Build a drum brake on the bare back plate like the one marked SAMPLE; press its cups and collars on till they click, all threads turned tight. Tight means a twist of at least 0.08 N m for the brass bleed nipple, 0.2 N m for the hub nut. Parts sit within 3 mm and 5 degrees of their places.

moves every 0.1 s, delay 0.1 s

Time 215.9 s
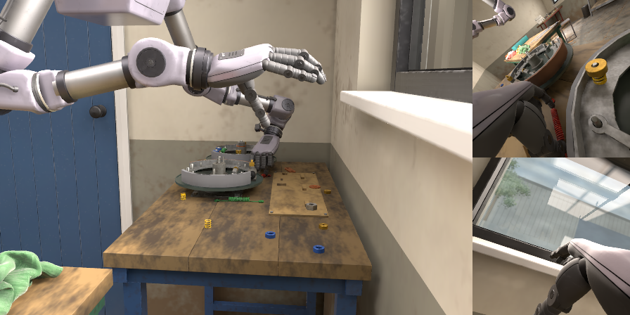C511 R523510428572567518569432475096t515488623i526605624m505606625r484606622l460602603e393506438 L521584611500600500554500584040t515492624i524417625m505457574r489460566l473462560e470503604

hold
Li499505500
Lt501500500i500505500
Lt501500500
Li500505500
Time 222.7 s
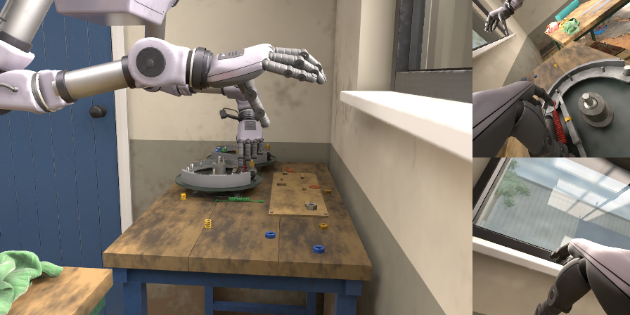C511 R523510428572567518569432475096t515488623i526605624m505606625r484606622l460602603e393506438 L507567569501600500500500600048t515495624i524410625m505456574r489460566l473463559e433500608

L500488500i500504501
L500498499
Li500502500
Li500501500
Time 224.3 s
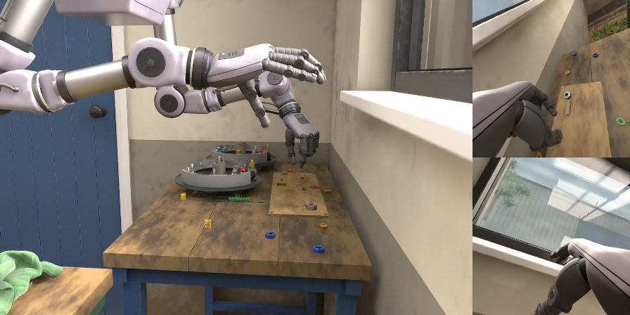C511 R523510428572567518569432475096t515488623i526605624m505606625r484606622l460602603e393506438 L548562550501600502444499583010t515472624i522439624m505456574r489460565l473463559e454519573

L518520492499494500500t501487497i499510497m500500499r500500499l500500499
Lt500499500i500498500m500500499r500500501l500500499
L499502501m500501500
Lm500500501r500500501l500500501
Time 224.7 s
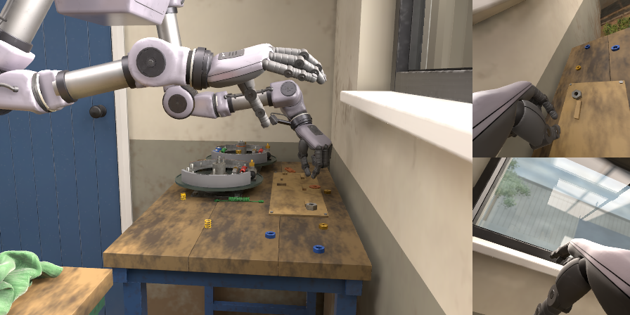C511 R523510428572567518569432475096t515488623i526605624m505606625r484606622l460602603e393506438 L554569547500600500438500578009t515471624i522437625m505457574r489460566l473463559e461519565

hold
L500500500
B498498500
B492493500
B484485500
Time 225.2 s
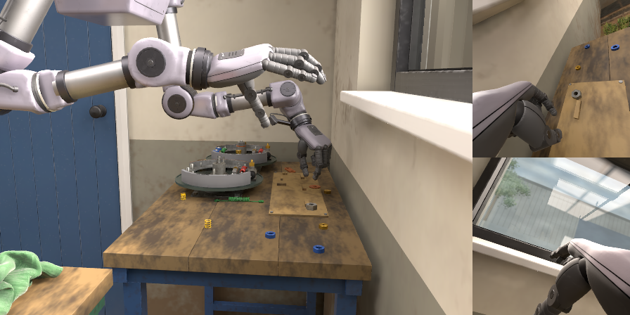C511 R523510428572567518569432475096t515488623i526605624m505606625r484606622l460602603e391506437 L554569547500600501438500578013t515473624i522434625m505456574r489460566l473463560e460519564

B476476501
B469469501
B464463501
B458458501
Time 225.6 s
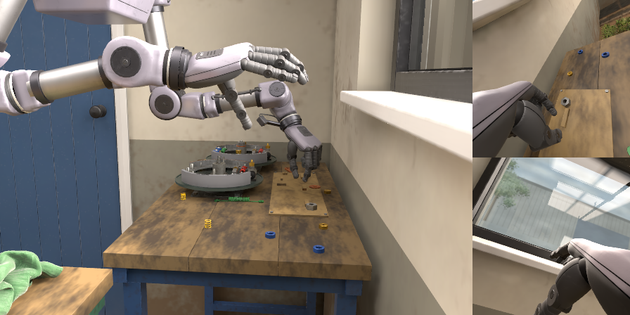C511 R511510419572567518569432475096t515488623i526605624m505606625r484606622l460602603e378506427 L542569538500600501437500578013t515473624i522434625m505456574r489460566l473463560e446519553

B455454501
B451451501
B451451501
B450450501
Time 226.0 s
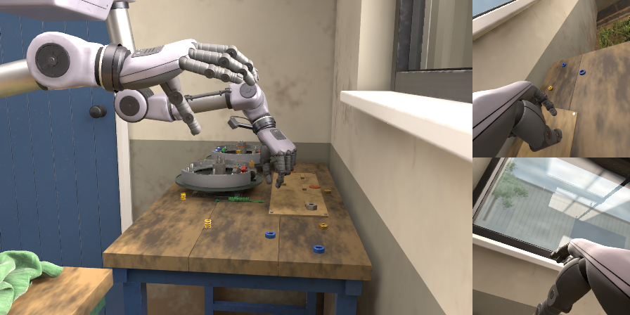C511 R490510402572567519569432476096t515488623i526605624m505606625r484606622l460602603e357506409 L521569521500600500437500578013t515473624i522434625m505456574r489460566l473463560e425519536

B452451501
B455455501
B460459501
B464464501
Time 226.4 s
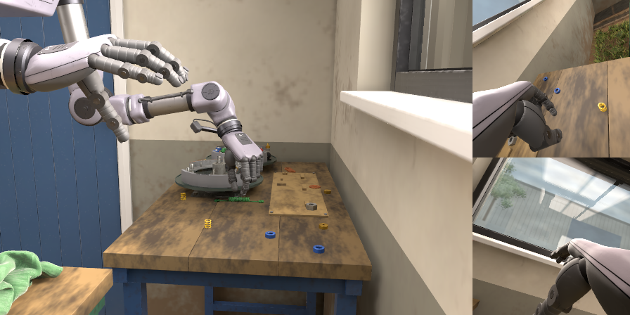C511 R471510386572567519569432476096t515488623i526605624m505606625r484606622l460602603e341506396 L501569505500600500437500578013t515473624i522434625m505456574r489460566l473463560e408519523

B471471501
B478478501
B486486501
B494494500
